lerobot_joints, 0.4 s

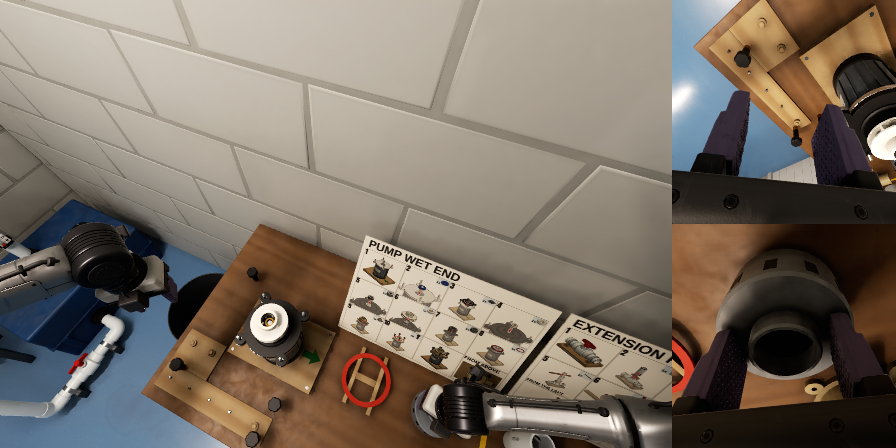R joints 39 52 -102 117 33 -65 118, 252 -231 63, 1 0 -100, -58 -81 0, 64. L joints 83 65 -103 113 79 -73 -113, 445 343 298, 0 0 -100, 29 -96 0, 49. Torso joints 521. Base. Camera 230 -1 877, 54 -1 -84, -2 -100 0
{"right_j1.pos": 39.3, "right_j2.pos": 51.9, "right_j3.pos": -101.6, "right_j4.pos": 117.3, "right_j5.pos": 33.0, "right_j6.pos": -64.8, "right_j7.pos": 118.3, "right_grip.pos": 68, "left_j1.pos": 82.7, "left_j2.pos": 65.2, "left_j3.pos": -102.7, "left_j4.pos": 113.4, "left_j5.pos": 79.3, "left_j6.pos": -73.5, "left_j7.pos": -112.8, "left_grip.pos": 52, "t1.pos": 520.9, "forward.pos": 0.0, "left.pos": 0.0, "turn_left.pos": 0.0}

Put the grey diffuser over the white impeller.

{"right_j1.pos": 39.4, "right_j2.pos": 51.9, "right_j3.pos": -101.6, "right_j4.pos": 117.2, "right_j5.pos": 33.3, "right_j6.pos": -64.8, "right_j7.pos": 118.2, "right_grip.pos": 40, "left_j1.pos": 82.7, "left_j2.pos": 65.2, "left_j3.pos": -102.7, "left_j4.pos": 113.4, "left_j5.pos": 79.3, "left_j6.pos": -73.5, "left_j7.pos": -112.9, "left_grip.pos": 52, "t1.pos": 520.9, "forward.pos": -0.1, "left.pos": 0.0, "turn_left.pos": 0.0}
